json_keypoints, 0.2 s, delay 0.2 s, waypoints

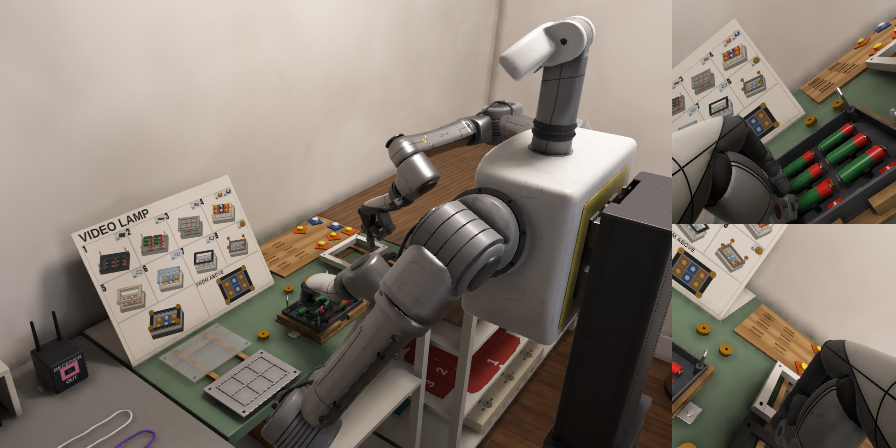R 505 -169 117, 0 0 -100, 100 0 0, 0, tips 22 47 87, 19 51 134, 7 47 80, -11 43 71. L 482 71 40, 24 0 -97, -97 0 -24, 0, tips 18 -45 131, 16 -67 136, 7 -47 80, -11 -43 72. Base. Camera -246 914 830, 56 -70 -45, -78 -63 1
{"right": {"points": [505.3, -168.8, 237.2, 495.0, -168.6, 117.3, 515.0, -168.6, 117.2], "thumb": [22.4, 47.3, 86.7], "index": [18.6, 51.3, 134.4], "middle": [6.7, 47.3, 80.2], "ring": [-11.1, 43.2, 71.3]}, "left": {"points": [453.1, 71.3, 156.8, 472.2, 70.7, 38.0, 491.6, 70.7, 42.8], "thumb": [17.9, -45.2, 131.4], "index": [16.3, -67.4, 136.4], "middle": [7.1, -47.0, 80.4], "ring": [-10.8, -43.1, 71.6]}, "base": [0.0, 0.0, 0.000]}

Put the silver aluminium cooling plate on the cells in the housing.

{"right": {"points": [505.3, -169.3, 237.3, 495.1, -168.7, 117.3, 515.1, -168.7, 117.2], "thumb": [22.9, 47.3, 86.5], "index": [18.4, 51.6, 134.5], "middle": [6.5, 46.6, 80.9], "ring": [-11.2, 43.2, 71.2]}, "left": {"points": [452.3, 70.7, 168.6, 469.1, 70.2, 49.2, 493.5, 70.2, 55.2], "thumb": [15.9, -36.5, 134.2], "index": [16.1, -68.4, 135.5], "middle": [7.1, -46.9, 80.0], "ring": [-10.8, -43.1, 70.9]}, "base": [-0.3, -0.2, 0.000]}
